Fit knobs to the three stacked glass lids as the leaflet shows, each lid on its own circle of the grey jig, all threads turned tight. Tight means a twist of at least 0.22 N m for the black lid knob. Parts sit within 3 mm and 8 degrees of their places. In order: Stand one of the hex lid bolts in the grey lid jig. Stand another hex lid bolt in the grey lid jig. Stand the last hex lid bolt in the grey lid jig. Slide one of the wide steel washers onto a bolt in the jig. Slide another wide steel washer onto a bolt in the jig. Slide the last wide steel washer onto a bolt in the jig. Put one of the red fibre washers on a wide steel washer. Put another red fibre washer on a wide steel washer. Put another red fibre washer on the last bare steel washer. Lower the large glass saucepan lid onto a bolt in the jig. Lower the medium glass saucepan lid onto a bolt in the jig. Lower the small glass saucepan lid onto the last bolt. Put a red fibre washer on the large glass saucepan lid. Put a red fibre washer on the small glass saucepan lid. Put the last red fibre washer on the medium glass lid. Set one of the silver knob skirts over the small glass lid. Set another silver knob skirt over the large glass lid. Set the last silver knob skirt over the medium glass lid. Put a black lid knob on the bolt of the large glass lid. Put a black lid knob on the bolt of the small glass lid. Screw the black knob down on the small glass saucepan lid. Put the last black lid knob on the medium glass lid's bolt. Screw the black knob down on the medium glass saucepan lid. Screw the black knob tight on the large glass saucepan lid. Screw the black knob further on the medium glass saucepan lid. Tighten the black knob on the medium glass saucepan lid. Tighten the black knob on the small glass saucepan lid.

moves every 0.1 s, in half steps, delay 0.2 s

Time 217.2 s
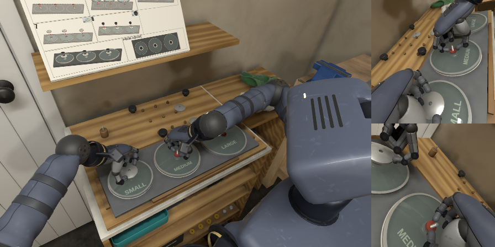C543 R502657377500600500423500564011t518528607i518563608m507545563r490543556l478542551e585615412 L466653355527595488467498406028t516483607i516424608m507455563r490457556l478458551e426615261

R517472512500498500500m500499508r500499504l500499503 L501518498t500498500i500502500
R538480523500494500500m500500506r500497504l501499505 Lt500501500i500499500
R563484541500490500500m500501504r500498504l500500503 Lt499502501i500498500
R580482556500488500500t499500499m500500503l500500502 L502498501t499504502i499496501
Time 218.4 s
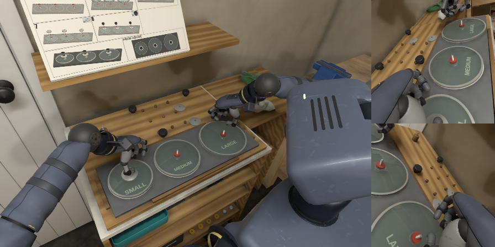C543 R548644408499600500411499546015t517526606i517568608m507543574r490540566l479539560e649612400 L475651366526595486459498409033t515486609i515420610m507457571r490459561l479460555e425614277

R601482569501486498500 L577506602501520498500m500500502r500500502l500500502e533504633
R591484562498486499500e547500453 L577510602501522498500r500500501
R572488550498488499500 L576510604502522501500
R550488535 L576508604503520499500
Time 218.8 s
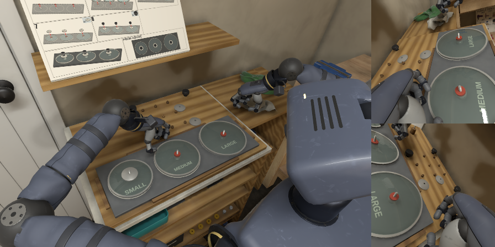C543 R569640423500600500407500536015t517526606i517568608m507543574r490540566l479539560e664612387 L492652387524595482445498417033t515486609i515421610m507457574r490460566l478461559e432615305

R525496518501496498500 L577510602503520499500
R508498506 L575508601503520499500
L572508598504520500500
L566508588503518499500
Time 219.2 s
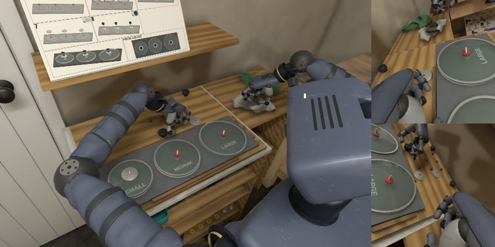C543 R576639428500600500406500533015t517526606i517568608m507543574r490540566l479539560e666612385 L508654409521595479432499426033t515486609i515421610m507457574r490460566l478461559e450617331

L552504569502514501500e599490568
R498500499 L535504549502510501500e575482542
L517502525
hold
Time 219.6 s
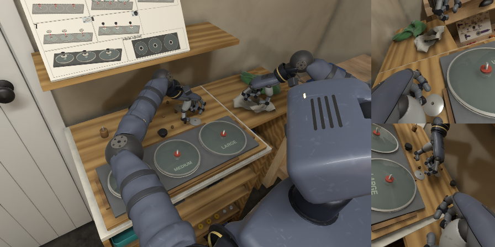C543 R576639428500600500406500533015t517526606i517568608m507543574r490540566l479539560e666612385 L519655424519595477425499434033t515486609i515421610m507457574r490460566l478461559e468617344

hold
hold
L497518501
L497536501
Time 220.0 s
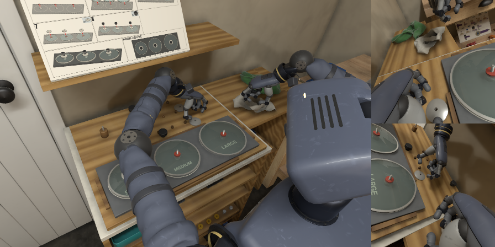C543 R576639428500600500406500533015t517526606i517568608m507543574r490540566l479539560e666612385 L521655425519596478424500435033t515486609i515421610m507457574r490460566l478461559e473615346

L498544499
L500540500t501496497i501504497
L500530500t501495497
L500518500i501504498
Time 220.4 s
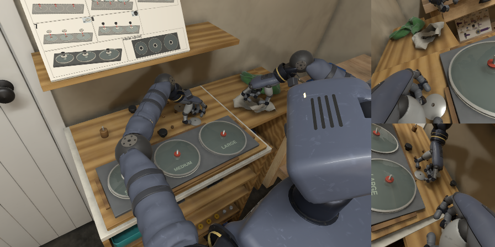C543 R576639428500600500406500533015t517526606i517568608m507543574r490540566l479539560e666612385 L520663426519596477424500435031t516485608i516422609m507457574r490460566l478461559e473620346

L500508500t500496500i500501500
L500506500500502500500t499498500i500502500m500500499
Lt499496499i500504499m500500497r500500498l501500498
L500506500500500500500r500500497
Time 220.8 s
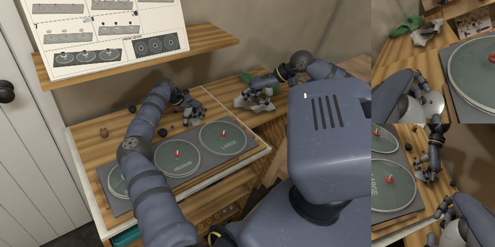C543 R576639427500600500406500533015t517526606i517568608m507543574r490540566l479539560e666612385 L520665426519596478424500435027t517482606i516424607m507457574r490460566l478461559e474621346

Lm500500497r500500497l501500497
L500504500m500500497r500500497
L500498500
L501488498m500500497r500499498l500499498
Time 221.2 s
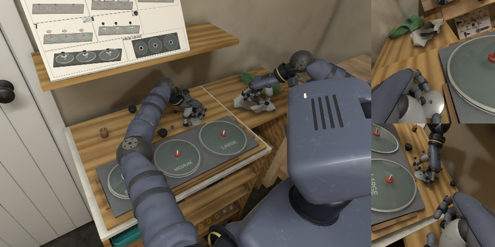C543 R576639427500600500406500533015t517526606i517568608m507543574r490540566l479539560e666612385 L520665426519596478424500435027t517482606i516423607m507457571r490460563l479461557e473621346

L502476496
L509466491t500496499i501506499m500499498r500499498l500499498
L525462474e475476491
L543462458499500497500t500495499i501508498m500500497r499499498l500499498
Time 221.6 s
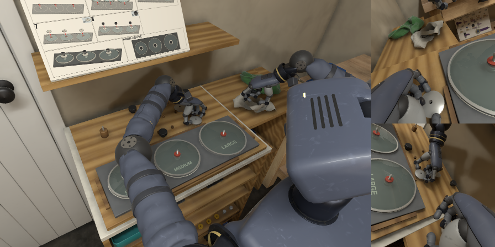C543 R576639428500600500406500533015t517526606i517568608m507543574r490540566l479539560e666612385 L521661425519596478424500435026t516481606i516423607m507456567r490459560l479460554e472619346

L559462441
L570462431497500497500t500494499m500500497r500499498l500499498
L571464429497500497500e472478483
L563470436m500499499r500499498e480478487
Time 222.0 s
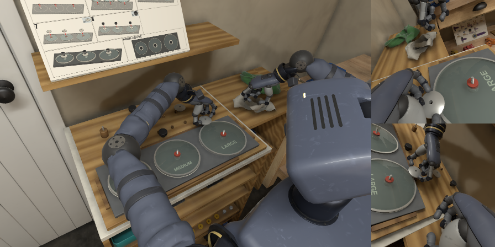C543 R576639428500600500406500533015t517526606i517568608m507543574r490540566l479539560e666612385 L533653413520595477424500435027t516482607i516424608m507456564r490458558l478459552e464615342

L551484448499500497500e490484493
L536494463e492494494
L520502480499500497500e498500499
hold
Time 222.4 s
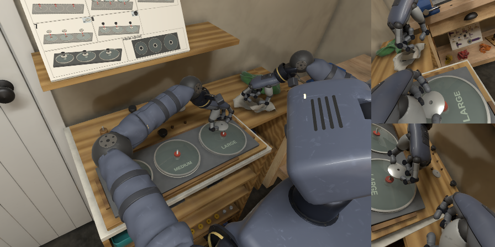C543 R576639428500600500406500533015t517526606i517568608m507543574r490540566l479539560e666612385 L544649402521595477424501435027t516482607i516424608m507455563r490457556l478458551e461612340

hold
hold
hold
L500504500498500499500
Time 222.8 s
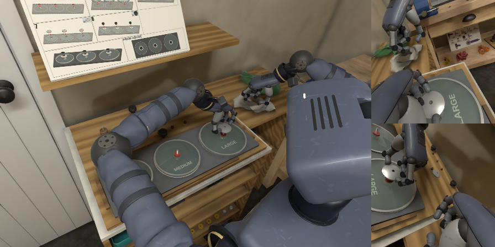C543 R576639428500600500406500533015t517526606i517568608m507543574r490540566l479539560e666612385 L545649401522595476424502435027t516482607i516424608m507455563r490457556l478458551e461612340

L500508500496500500500
L500512500
L500510500
L500510500
L500510500
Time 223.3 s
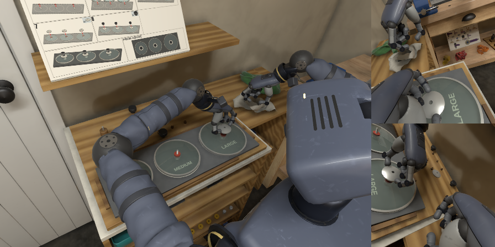C543 R576639428500600500406500533015t517526606i517568608m507543574r490540566l479539560e666612385 L545651401522594474424500435027t516482607i516424608m507455563r490457556l478458551e462613340

L500508500
L500504500
hold
hold
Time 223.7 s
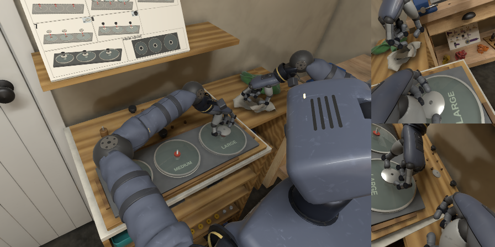C543 R576639428500600500406500533015t517526606i517568608m507543574r490540566l479539560e666612385 L545653401522594475424500435027t516482607i516424608m507455563r490457556l478458551e462614340

L500512500
L500522500t501495499i501505499
L500518500t500498500i500502500
Lt500501500i500499500
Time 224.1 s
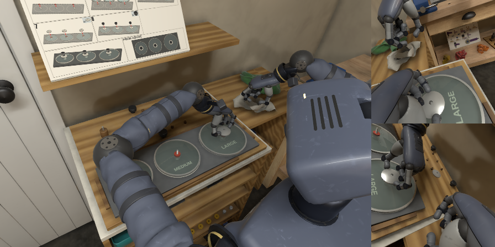C543 R576639428500600500406500533015t517526606i517568608m507543574r490540566l479539560e666612385 L545655401522594475424500435027t516482607i516424608m507455563r490457556l478458551e462615340

Lt499502501i500498500
L500498500t499504502i499496502
L500486500t499504503i499496503
L497474501500498500500t499502501i499498501m500501504r500502502l500501501
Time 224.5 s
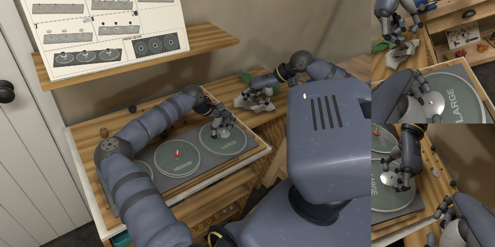C543 R576639428500600500406500533015t517526606i517568608m507543574r490540566l479539560e666612385 L545656401522594475424500435029t516483607i516423608m507455563r490457556l478458551e462616340

L489480510499492502500t500501500m500500506r500501504l501502505
L476494524499484502500m500500506l500501503
L462502542502472501500m500500506r500501507l500501502e490486493
L448504558502462501500m500501505r500501505l501502503e487480490
